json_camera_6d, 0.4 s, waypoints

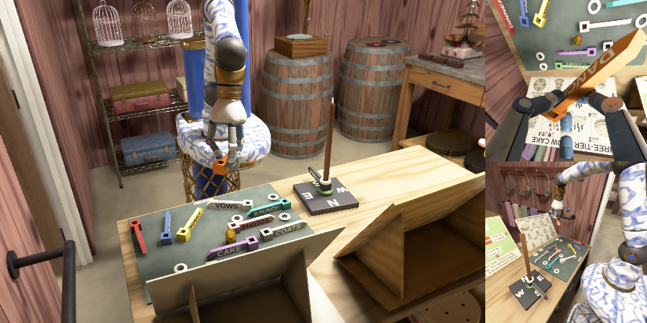R -40 -8 925, -5 97 25, 97 11 -23, 25, tips 0 -13 148, 14 12 148, -26 15 147. Base. Camera 731, -4 -88 -48
{"arm": {"position": [-0.040, -0.008, 0.925], "rotation": [0.251, -0.226, 0.941, 0.967, 0.109, -0.232], "gripper": 0.025, "thumb": [0.000, -0.013, 0.148], "index": [0.014, 0.012, 0.148], "middle": [-0.026, 0.015, 0.147]}, "base": [0.000, 0.000, 0.000]}

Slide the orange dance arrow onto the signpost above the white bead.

{"arm": {"position": [0.065, -0.111, 0.956], "rotation": [0.547, -0.173, 0.819, 0.827, 0.261, -0.498], "gripper": 0.010, "thumb": [0.000, 0.001, 0.141], "index": [0.010, 0.002, 0.144], "middle": [-0.022, 0.007, 0.144]}, "base": [0.000, 0.000, 0.000]}
